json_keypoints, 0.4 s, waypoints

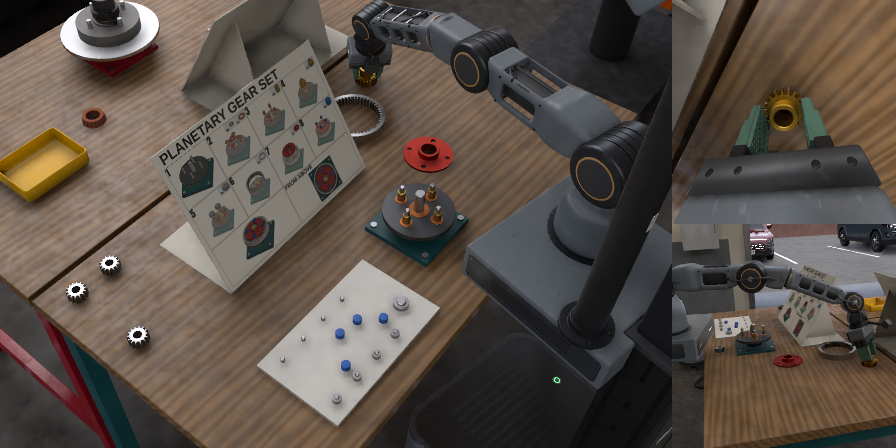R 751 -72 38, 29 -18 -94, -52 -85 1, 42. Base. Camera -344 920 1189, 50 -42 -76, -63 -77 0
{"arm": {"points": [716.8, -50.1, 150.9, 767.3, -45.7, 37.9, 735.3, -98.2, 38.2]}, "base": [0.0, 0.0, 0.000]}

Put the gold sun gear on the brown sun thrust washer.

{"arm": {"points": [717.0, -50.0, 151.3, 762.4, -54.1, 38.3, 740.5, -89.4, 38.4]}, "base": [0.9, 0.0, 0.000]}
